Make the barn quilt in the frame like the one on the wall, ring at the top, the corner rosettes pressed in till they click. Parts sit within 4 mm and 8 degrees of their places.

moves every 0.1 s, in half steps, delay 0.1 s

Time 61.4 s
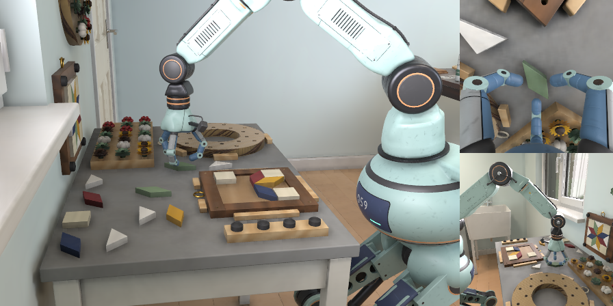C519 R468612544500600500405500469047t500468633i528516632m473516632e534495529

R500514500
R500508500
hold
Rt500504500i496498500m504498500
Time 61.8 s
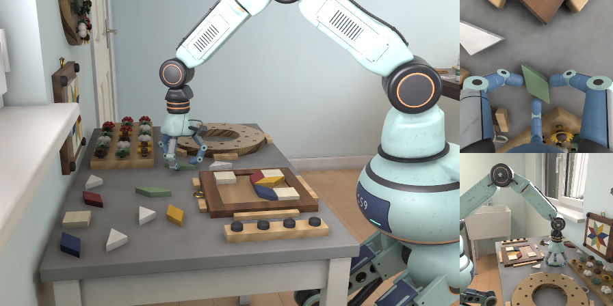C519 R468614544500600500405500469047t500468633i528516632m473516632e533496530

hold
Rt500504500i496498500m504498500
Rt500506500i496498500m504497500
Ri496498500m504498500
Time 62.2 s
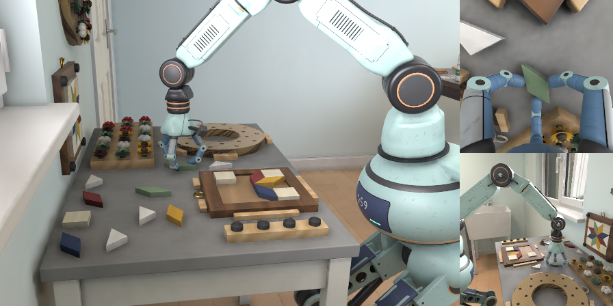C519 R468614544500600500405500469038t500473633i524514632m477513632e533496530

Rt500501499i499499499m501499499
Rt500502498i496497498m503499498
hold
hold
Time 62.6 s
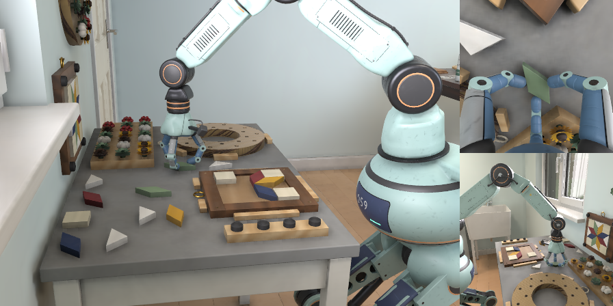C519 R468614544500600500405500469037t500474632i523514632m478512632e533496530

hold
R500492500
R501480498
R508464494
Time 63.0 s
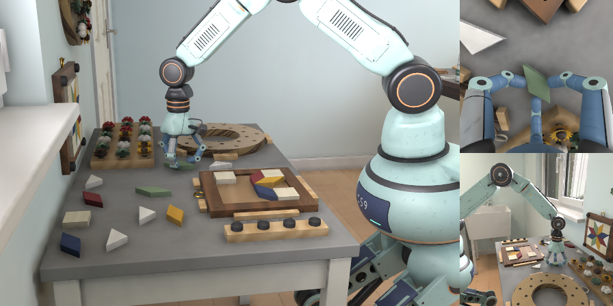C519 R468612544500600500405500469037t500474632i523514632m478512632e534495529

R519450487
R543448469
R566454452
R581466444
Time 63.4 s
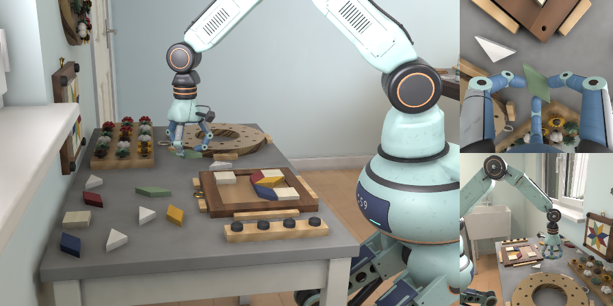C519 R477602537499600500405500469036t500474632i523514632m478512632e544484525

R587482440
R587494438
R587498438i497497498m503501499
R587500438
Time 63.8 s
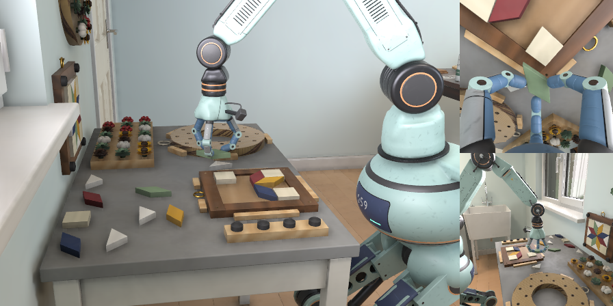C519 R496599524499600500405499469036t500474632i523514632m478513632e557474519

R587500438
R588502439t500501499
R585506442
R580512442
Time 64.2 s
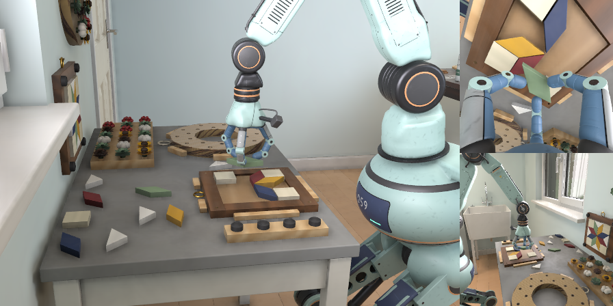C519 R513600512499600500405499469037t500474632i524514633m478513632e566469516

R570518447
R550524464
R528528480
R514518491t500501500m501500500
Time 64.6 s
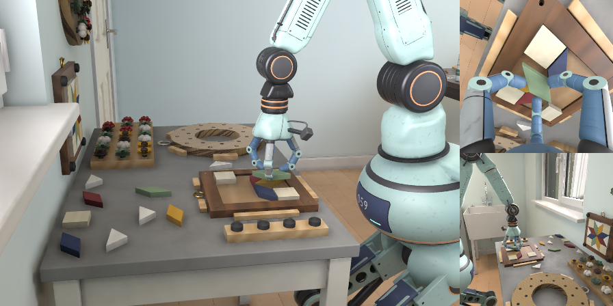C519 R527605502500600500405500469037t500474632i524513633m479513632e570468513

R504506498
Rm501501500
hold
R500502500
